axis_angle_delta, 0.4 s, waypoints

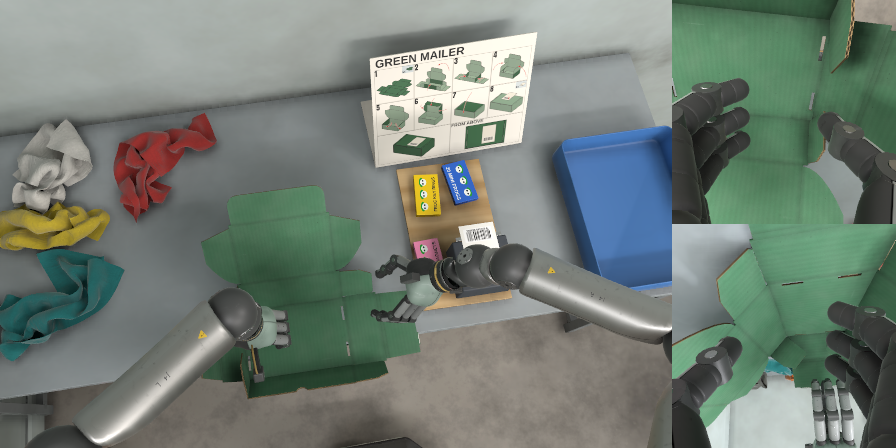R 575 -37 121, 6 64 -77, -99 10 1, 65, tips 0 -42 145, 23 40 147, 0 40 147, -23 40 147. L 530 220 140, 0 -4 -100, 1 100 -4, 52, tips 0 36 145, 23 -34 146, 0 -34 146, -23 -34 146. Base. Camera 349 106 1302, 31 -6 -95, -17 -99 0

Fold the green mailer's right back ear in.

right position: 1.6 -1.1 -1.1; rotation: 0.19 0.64 -0.75 15.9; gripper: 6.4; thumb: 0.0 -0.1 0.0; index: 0.0 0.0 0.0; middle: 0.0 0.0 0.0; ring: 0.0 0.0 0.0
left position: 0.3 -1.5 -2.9; rotation: 1.00 0.02 0.01 2.0; gripper: 5.2; thumb: 0.0 0.0 0.0; index: 0.0 -0.1 0.0; middle: 0.0 -0.1 0.0; ring: 0.0 0.0 0.0
base: 0.0 0.0 0.0
